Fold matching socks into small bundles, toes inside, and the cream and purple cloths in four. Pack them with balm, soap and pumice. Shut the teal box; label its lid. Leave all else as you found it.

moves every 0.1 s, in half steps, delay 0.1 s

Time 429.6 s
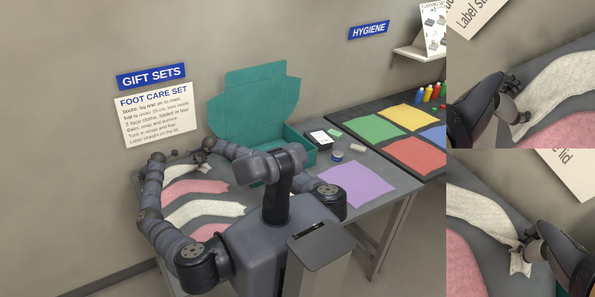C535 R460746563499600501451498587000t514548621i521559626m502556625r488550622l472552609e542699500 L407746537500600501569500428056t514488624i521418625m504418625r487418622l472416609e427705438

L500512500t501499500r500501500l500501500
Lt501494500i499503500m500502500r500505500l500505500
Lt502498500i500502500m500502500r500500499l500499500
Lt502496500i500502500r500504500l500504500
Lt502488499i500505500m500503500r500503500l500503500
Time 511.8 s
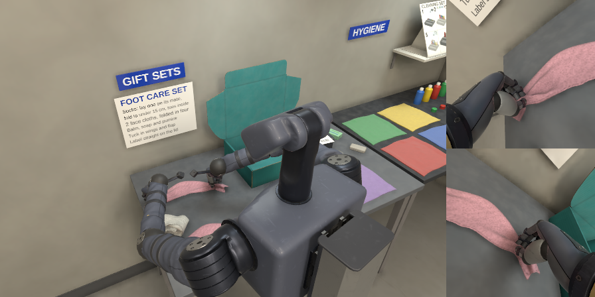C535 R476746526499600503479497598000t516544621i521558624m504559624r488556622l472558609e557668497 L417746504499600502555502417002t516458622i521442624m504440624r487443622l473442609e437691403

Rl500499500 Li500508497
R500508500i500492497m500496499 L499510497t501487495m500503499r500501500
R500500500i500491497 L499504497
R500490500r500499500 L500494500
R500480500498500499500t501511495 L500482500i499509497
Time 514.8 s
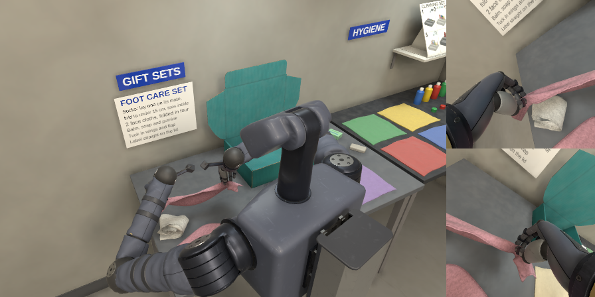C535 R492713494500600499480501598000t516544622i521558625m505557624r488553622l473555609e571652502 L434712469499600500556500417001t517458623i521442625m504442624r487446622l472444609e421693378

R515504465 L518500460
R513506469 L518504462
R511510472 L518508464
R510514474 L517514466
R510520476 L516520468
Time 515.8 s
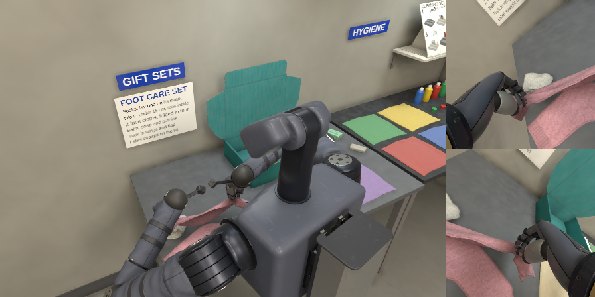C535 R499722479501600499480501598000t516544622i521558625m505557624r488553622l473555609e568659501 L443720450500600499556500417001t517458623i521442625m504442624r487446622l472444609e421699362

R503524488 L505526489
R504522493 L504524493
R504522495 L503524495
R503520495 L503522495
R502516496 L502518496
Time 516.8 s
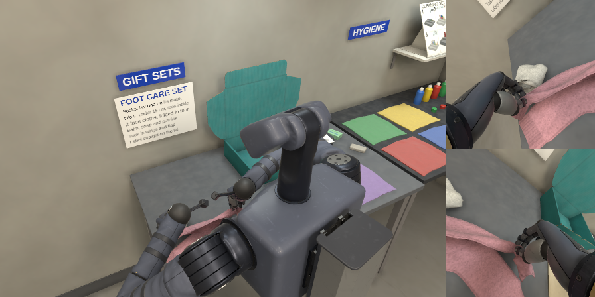C535 R500732475501600499480501598000t516544622i521558625m505557624r488553622l473555609e567665500 L444731446500600499556499417001t517458623i521442625m504442624r487446622l472444609e424702355

hold
hold
R500500500
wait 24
R502502496 L501502498
R504504491 L502506496501500498500
R506508487502500501500 L503510495
R508510484 L501512494e498496490
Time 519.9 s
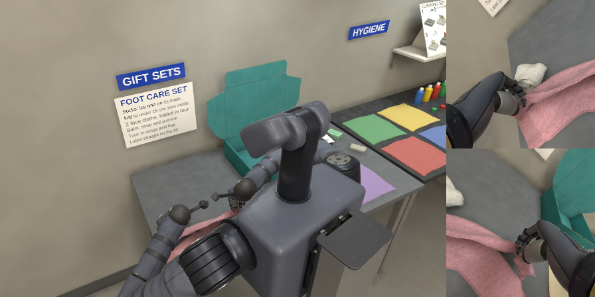C535 R501732474500600499479501598000t516544622i521558625m505557624r488553622l473555609e567665499 L444732446500600499556499417001t517458623i521442625m504442624r487446622l472444609e424703355

R509510482 L502516492e499498488
R510512480e489500499 L502518492e502502487
R510514480502498501500e484494501 L504518491502500501500
R509514482e485496499 L504516491
R510514480e486502497 L505516489
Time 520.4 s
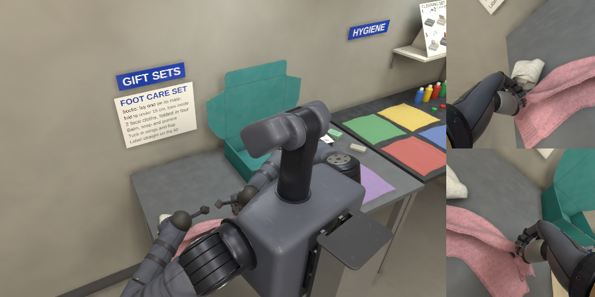C535 R503736469500600501479499598000t516544622i521558625m505557624r488553622l473555609e564666499 L445737444500600500556500417001t517458623i521442625m504442624r487446622l472444609e424703351

R509516482e485500499 L505516489
R509516482e481500497 L504514491
R509516482e482502496 L504514491502500501500
R511516483502500501500 L505516489
R511516483 L506516487
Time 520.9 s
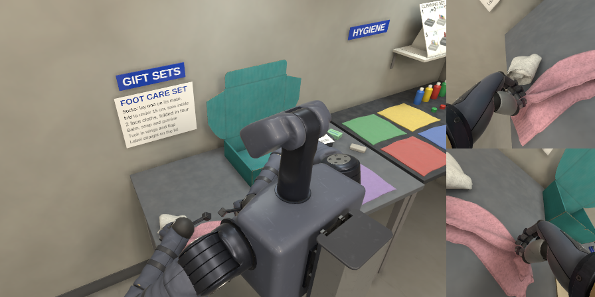C535 R506740464500600501479499598000t516544622i521558625m505557624r488553622l473555609e559667498 L446741441500600501556501417001t517458623i521442625m504442624r487446622l472444609e425704348

R508516484 L505514489
R506516487 L505512489
R504512491 L504508493502500501500
R504508493 L503506495
hold
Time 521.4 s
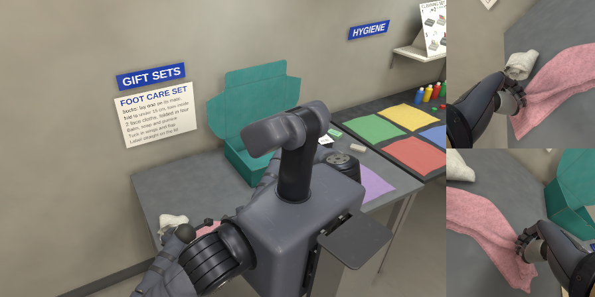C535 R507744461499600501479499598000t516544622i521558625m505557624r488553622l473555609e558671497 L448744438499600502556502417001t517458623i521442625m504442624r487446622l472444609e426704344

hold
R500500500i499490497
hold
Rm500496499 Li499510497
R501500498t501508496i499492497m500497499r500501500l500501500 L501500498t500487495m500503499
R502500496t500498500i499498499m500501500r500505500l500505500 L502500496t500488495i499509497
R503500495503500499500t499491502i500502500m500503501r500508500l500506500e487498498 L502500496t500493497i500507497m500502499r500499500l500498500
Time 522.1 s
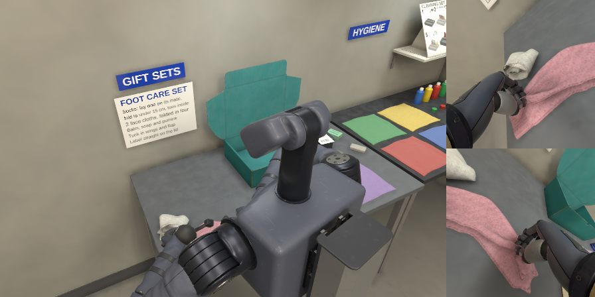C535 R508745460499600501479499598000t516543622i521558625m504556625r488553622l473556609e558671496 L448744438499600502556502417001t516457623i521442625m504442624r487446622l472444609e426704344

R503502495t500489502i500504500m499505501r500508500l500507500e483494498 L502502496t499503500i500501499m500499500r500494500l500494500
R500500496t500487502i500506501m499506501r500507500l500506500e489496499 L502502496t499511502i500496500m500496501r500491500
R500500496t500493500m500504500r500504500e496500500 L504500497t499511502i500495501m500496501l500493500
R502500496t500495500i500505500m500505500r500505500l500505500 L504500497t499514502i500492501m500493501r500493500l500492500
R502500496t500498500i500503500m500503500r500503500 L502500496t499506500i500496500m500497500r500497500l500495500
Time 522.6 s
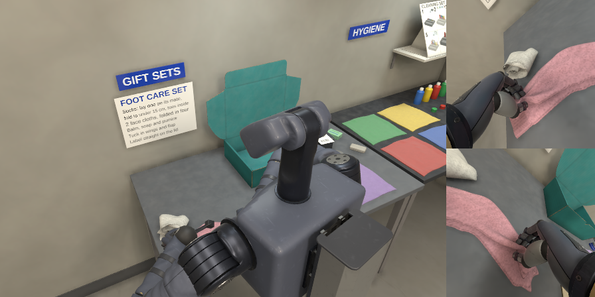C535 R508745459500600502479497598018t515530624i521563626m504563625r488563622l473565609e555671496 L449745437499600502556502417014t515467624i521438625m504438625r487437622l472437609e426704343

R501502494t500495500i500505500m500505500r500505500l500506500 L503502495t500506500i500494500m500494500r500494500l500493500
R501502494t500496500l500504500 Lt500502500i500498500m500498500r500497500l500497500
R502500496t500494500i500506500m500506500r500506500l500506500e494496499 L502500496t500506500i500494500m500494500r500494500l500494500
R502500496t500497500i500503500m500503500r500503500l500503500e488490501 L502500496t500503500i500497500m500497500r500497500l500497500
R502500496t500495500i500506500m500506500r500505500l500505500e489494499 L504502495t500506500i500494500m500493500r500494500l500494500
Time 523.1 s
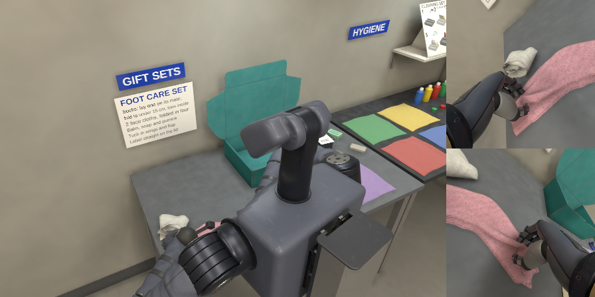C535 R508745458500600503479497598031t515524624i521570625m504570625r488571622l473573609e554671496 L449745436499600502556502417030t515476624i521431625m504431625r487430622l472428610e427704342

R501500494t500497500i500503500m500503500l500503500 Lt500503500i500497500m500497500r500497500l500497500
Rt500494500i500506500m500506500r500506500l500506500 L502500496t500506500i500494500m500494500r500494500l500494500
R502502496 L502500496
hold
hold
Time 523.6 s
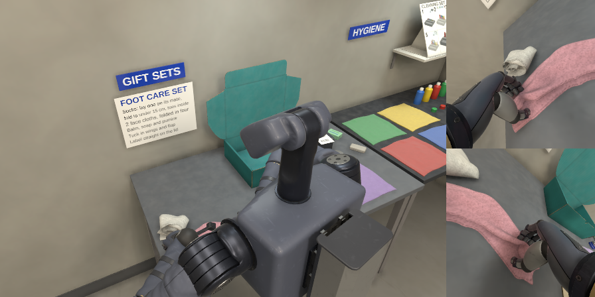C535 R509745456500600502479498598044t515517624i521576626m504576625r487577622l472579609e552671495 L450745435499600502556502417044t515482624i521424625m504424625r487423622l472421610e427705341

R500500500 Lm500499500
hold
Rm500501500 Lt500504500i500497500m500497500r500497500l500497500
R499496502 L500496500m500497500
R499492502i500501500 L500490500497502501500i500497500r500497500
R498488504 L500486500
R497486505498502499500 L502484501
R499484506 L502482501500502500500
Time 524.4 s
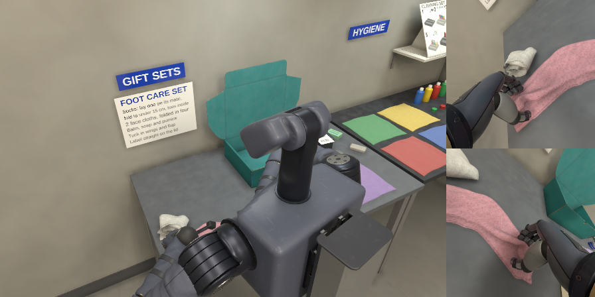C535 R508744457500600502479498598046t515516624i521578626m504578625r487578622l473580609e552670496 L450743435499600501555501417052t514487624i521420625m504420625r487419622l472418610e426704342

R499484506 L501478503
R498480508 L499476502498502499500
R498478508 L500476500
R497476510497500501500 L502476501498502499500
R497474512 L502476501500504500500
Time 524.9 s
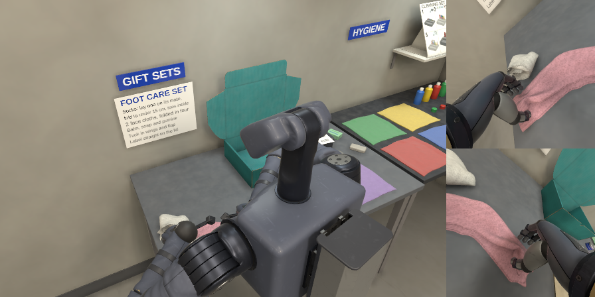C535 R508738459500600502479499598046t515516624i521578626m504578625r487578622l473580609e554666497 L450737435499600500554500416052t514487624i521420625m504420625r487419622l472418610e425703344

R497472514498498499500 L504480502500510500500
R498472517 L504484502498518499500e482480500
R500472522500498500500 L505484503498526499500e477474498
R503470526500496500500 L507484504500532500500
R506468529500496500500 L513484506500532500500
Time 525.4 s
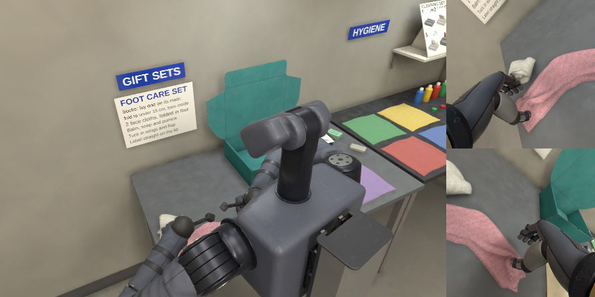C535 R507731463500600500478500598046t515516624i521578626m504578625r487578622l473580609e558658500 L451732436500600499542499409052t514487624i521420625m504420625r487419622l472418610e421699345

R508468533 L514484507500532500500
R510468534500496500500 L517486506501534498500
R512470535 L519488507501532498500
R515470538500496500500 L520488510500532500500
R516470541500496500500 L522488511500534500500
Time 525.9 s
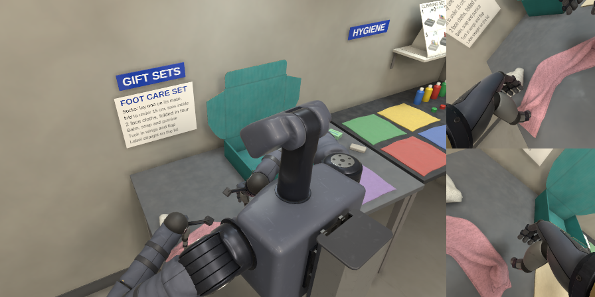C535 R510722472500600500475500597046t515516624i521578626m504578625r487578622l473580609e570649502 L455728438500600500512500401052t514487624i521420625m504420625r487419622l472418610e417694345

R517472542500496500500 L524490510500534500500
R518474540 L524492510501532498500
R518474540500498500500 L526492510501532498500
R518476540500496500500 L526492510498532499500
R520478541500496500500 L526494510498532499500
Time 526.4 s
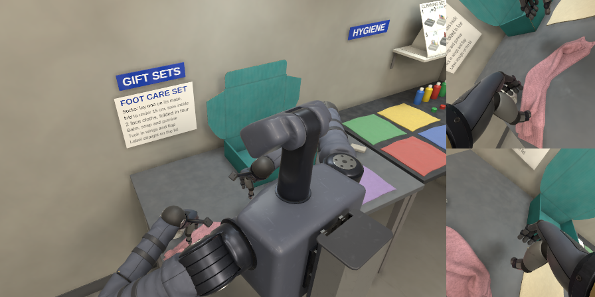C535 R514714484500600500472500596046t515516624i521578626m504578625r487578622l473580609e587641501 L462725440500600500479500402052t514487624i521420625m504420625r487419622l472418610e415691350

R520482541500496500500 L525496512500532500500
R519484538 L526498510500532500500
R518486536502496501500 L526498510501532498500
R519488534 L526498510501530498500
R520488532500498500500 L527500509500528500500
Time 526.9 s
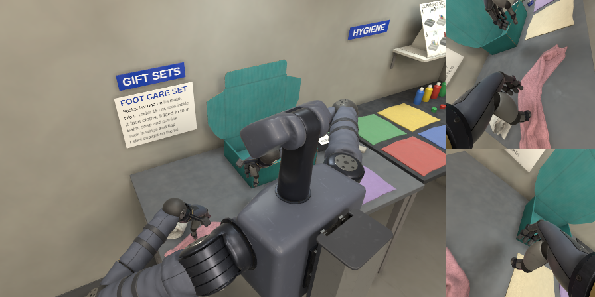C535 R520709495500600500468500595046t515516624i521578626m504578625r487578622l473580609e602639497 L469724444500600500450499413052t514487624i521420625m504420625r487419622l472418610e414690358

R522488533500498500500 L529500510500528500500
R523490536500498500500 L531500510500528500500
R523490536500496500500 L533500510500528500500
R524490536 L534502508498526499500
R524490536500498500500 L536500509500526500500
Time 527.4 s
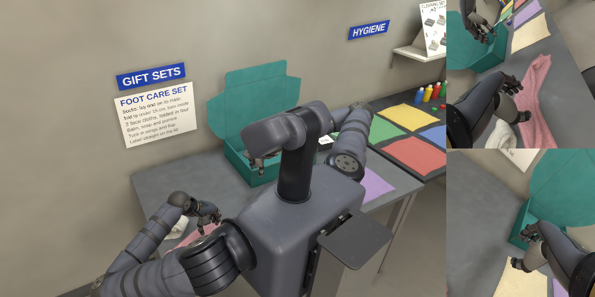C535 R526706504500600500465500594046t515516624i521578626m504578625r487578622l473580609e613639492 L477724446499600500428499430052t514487624i521420625m504420625r487419622l472418610e415691367

R525492535500498500500 L536500509500528500500
R525492535500498500500 L536502509501528498500
R524492532500496500500 L539502508501528498500
R525494530 L539502508500528500500
R524496529502498501500 L539500508500526500500
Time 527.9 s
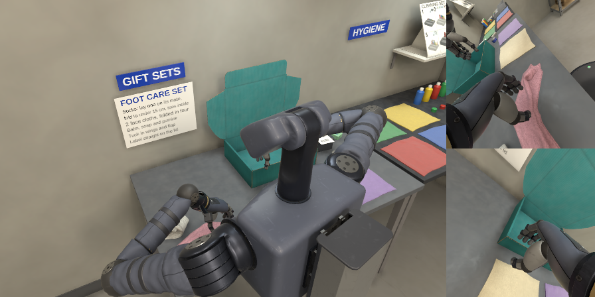C535 R533704514501600500463501593046t515516624i521578626m504578625r487578622l473580609e622640486 L488725449500600500412500452052t514487624i521420625m504420625r487419622l472418610e419691377

R524496529502498501500 L539502508500526500500
R521496526500498500500 L539502508500528500500
R520496523500498500500 L537502507498528499500
R519496520500496500500 L537502507500526500500
R516498517 L535504506500524500500
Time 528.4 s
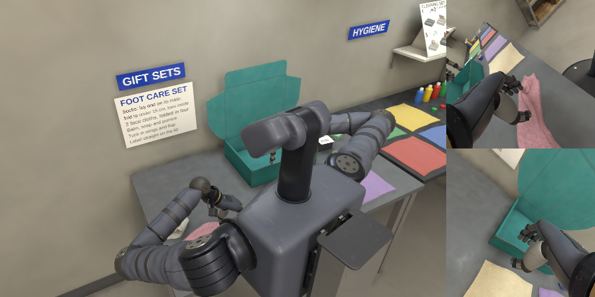C535 R539703522500600500461500592046t515516624i521578626m504578625r487578622l473580609e627642482 L498725451500600499403500477052t514487624i521420625m504420625r487419622l472418610e425692389

R515500514 L535508506500522500500
R514500513 L535512506501520503500
R512500512 L533514505501520503500
R511500510 L531516504499518502500
R510500507 L528518502500516500500
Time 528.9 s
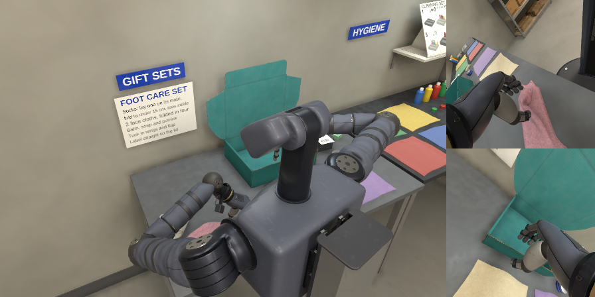C535 R543703526500600500459500591046t515516624i521578626m504578625r487578622l473580609e630643480 L508728453498600500400498498052t514487624i521420625m504420625r487419622l472418610e433692398

R508500506 L525518503500514500500
R508500506 L523516502499514502500
R506500505 L521514502501512503500
R505500504 L517514502502510501500
R504498502 L515512501500508500500
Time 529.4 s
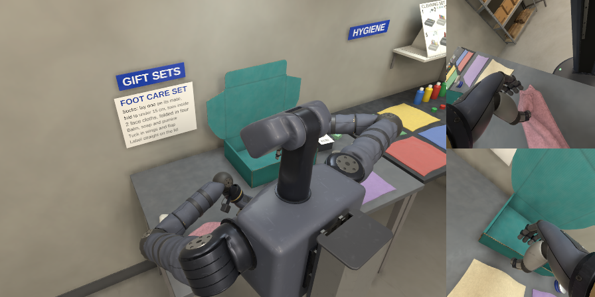C535 R546703528500600500460500591046t515516624i521578626m504578625r487578622l473580609e631643478 L515733454497600500401497512052t514487624i521420625m504420625r487419622l472418610e439693404

R502498501 L513510502500508500500
R502500501 L511508501500506500500
L509506500500504500500
hold
hold
